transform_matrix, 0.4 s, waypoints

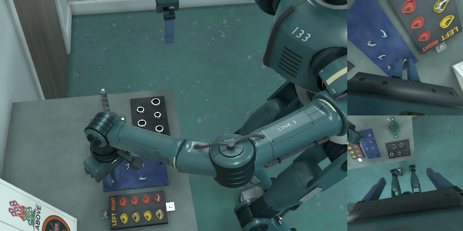R 406 -91 313, 0 0 -100, 0 -100 0, 110. L 592 143 16, 0 0 -100, 79 61 0, 12. Base. Camera 562 753 978, -14 -63 -77, -98 20 1
right matrix: 1.000 0.000 0.000 0.406 0.000 -1.000 0.000 -0.091 0.000 0.000 -1.000 0.313; gripper: 0.110
left matrix: -0.609 0.793 0.001 0.592 0.793 0.609 -0.002 0.143 -0.002 0.000 -1.000 0.016; gripper: 0.012
base: 0.000 0.000 0.000

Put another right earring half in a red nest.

left matrix: -0.608 0.794 0.002 0.592 0.794 0.608 -0.003 0.142 -0.003 0.000 -1.000 0.019; gripper: 0.009
